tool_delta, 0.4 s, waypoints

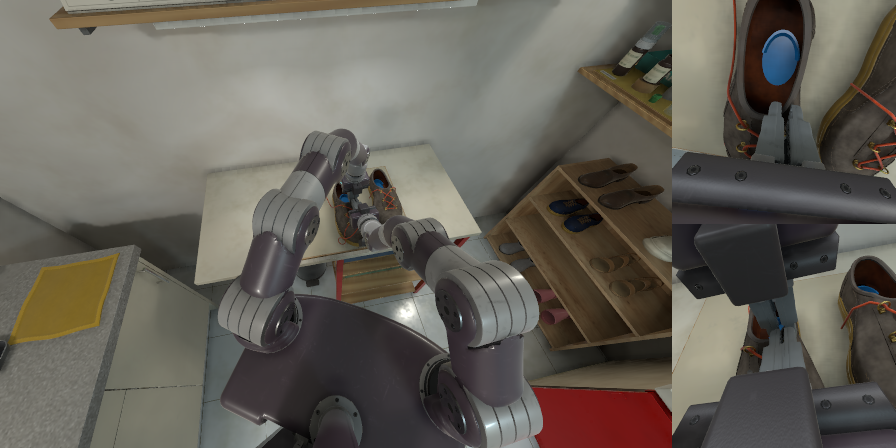R 73 731 555, -24 37 90, 97 1 25, 3. L 63 736 585, -1 100 4, 97 -1 26, 9. Base. Camera 1750, 0 84 54, 100 0 0

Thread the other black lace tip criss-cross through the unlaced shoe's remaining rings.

R500500500500501500510 L500500500500500500492 B500500500
